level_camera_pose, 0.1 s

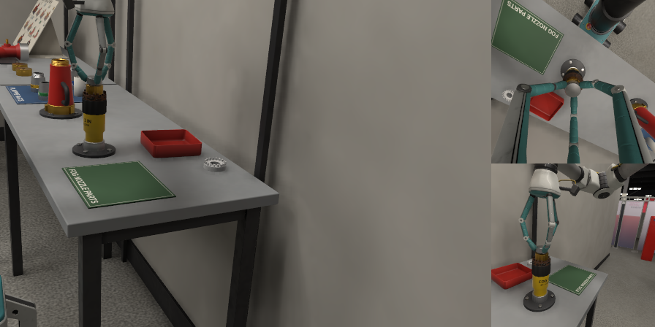R -335 243 1193, 0 100 0, -55 0 84, 28, tips 0 -21 199, 16 11 199, -17 12 200. Base. Camera 1189, 3 33 94, 99 -10 0
R416561548500600500445500584028t500500500i500500500m500500500 B500500500

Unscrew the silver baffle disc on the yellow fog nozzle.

R416561548500600500411500545013t500512496i484489494m518487493
